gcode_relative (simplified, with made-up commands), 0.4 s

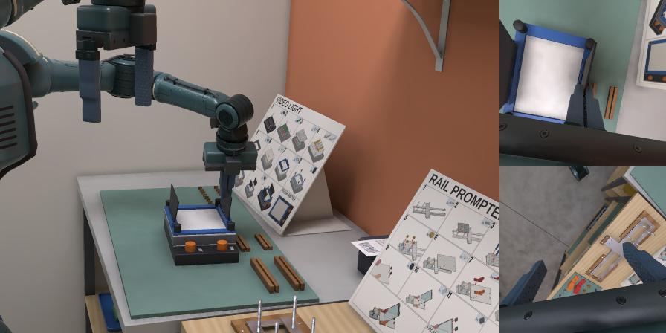R 333 -269 444, 0 0 -100, 43 90 0, 110. L 498 353 128, -5 33 -94, 99 15 0, 1. Base. Camera 431 -1147 620, 8 96 -28, 100 -7 4

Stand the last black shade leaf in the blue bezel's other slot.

T2 G91 G1 X0.2 Y1.3 Z-8.8 A-2.5 B-0.5 C0.0 S0.3
